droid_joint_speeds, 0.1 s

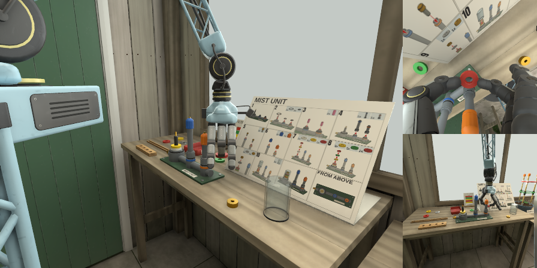R joints 16 41 -27 124 43 25 92, 460 -329 85, -3 -1 -100, -98 -18 3, 32, tips 0 -30 159, 30 95 176, 0 25 161, -30 108 170. Torso joints 543. Camera -216 -461 312, 93 28 -23, 28 -96 -1

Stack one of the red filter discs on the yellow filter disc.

[-0.16, -0.24, 0.17, -0.07, -0.69, 0.09, -0.87, 0.89, 0.000, 0.000, 0.000, 0.000, 0.000, 0.000, 0.000, 0.000, 0.000, 0.000, 0.000, 0.000, 0.000]
